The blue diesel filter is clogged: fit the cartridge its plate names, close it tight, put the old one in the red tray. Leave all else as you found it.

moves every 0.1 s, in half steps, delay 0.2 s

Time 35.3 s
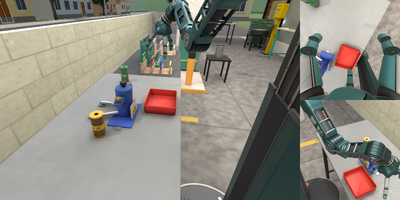C530 R515555489495599511595508469148t500416653i573542653m427542653e546529419

hold
R500502487501496502500t500506500i495497500m505497500
R501506463504492503500t500512500i490494500m510494500
R501514434506484503500t500511500i490494500m510494500
R503524408511478503500t500509500i491495500m509495500
R501532393512474505500t500506500i491495500m509495500
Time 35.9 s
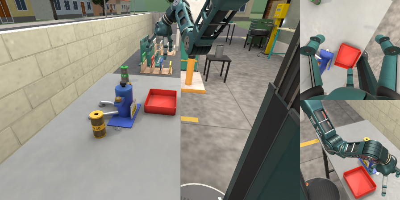C530 R515555484493599512596510473134t500425653i565538653m435538653e547531417

R500538386512474505500t500505500i491495500m509495500
R501538388512474505500t500505500i492495500m508495500
R501540388513474502500t500507500i497498500m503498500
R502540390513474502500t500508500i497498500m503498500
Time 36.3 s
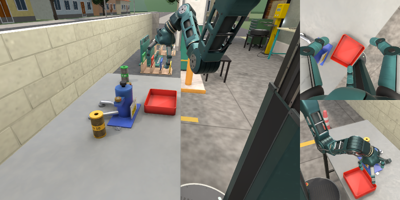C530 R516562462487597519599515491113t500433653i555532653m445532653e550543398

R501542388513472502500t500501500i493496500m506496500
R502542390514472504500t500513500i476486497m524486497
R502542390515474503500t500501500i500500499m500500499
R501540397514476501500t500501500i506504500m494503500
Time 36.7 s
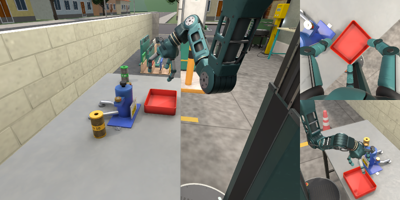C530 R516570440481595526598516512099t500439653i548528653m451528653e555551374

R501538409512478501500
R501532429509484500500t500499499
R500524454507490501500
R501514477503494501500
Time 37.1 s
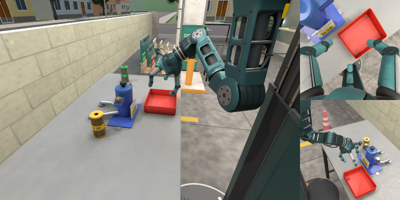C530 R516578419475592532594515530098t500442653i549529653m451529653e561551348

R501508490
R501504497500498500500
hold
hold
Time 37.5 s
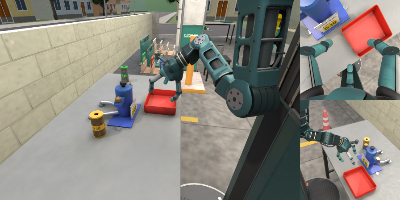C530 R516581415474591533593515534100t500442652i550529653m450529653e563549340

hold
B499500495
B495500483
B490500466
B484501450
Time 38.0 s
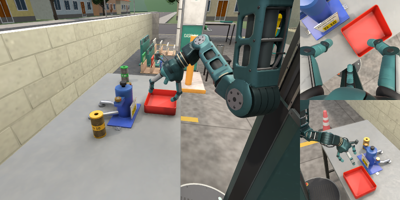C530 R517581415474591533593515533100t500442652i550529653m450529653e563549340

R504498500 B481501438
R504498500500502500500 B479501430
B478501428
B478501429
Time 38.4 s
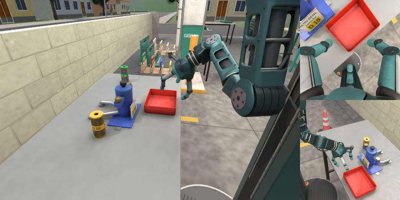C530 R532581421479591537597515519100t500442652i550529653m450529653e566549340

B480501435
B484501445
B488501460
B493500477
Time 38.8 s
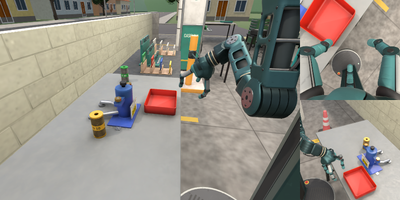C530 R554581425487591540599514499100t500442652i550529653m450529653e572549339

hold
R496502500500498500500
hold
hold
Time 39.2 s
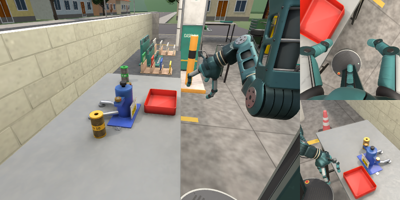C530 R561581425489591541599515493100t500442652i550529653m450529653e573549338

hold
hold
R500496500
R500484500e500484500
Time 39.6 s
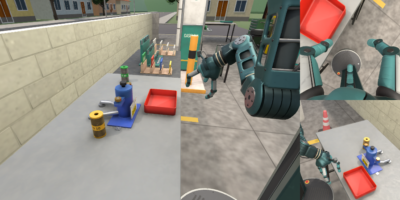C530 R560581425489591541599515494100t500442652i550529653m450529653e573549338

R498468501e500466500
R500452500e500454500
R500446500e501454502
R500446500e499456503
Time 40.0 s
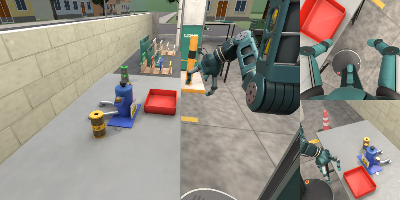C530 R560576425489591541599515494100t500442652i550529653m450529653e573546338

R500454500e501458502
R500466500e499458498
R501482502e498466496
R500494500
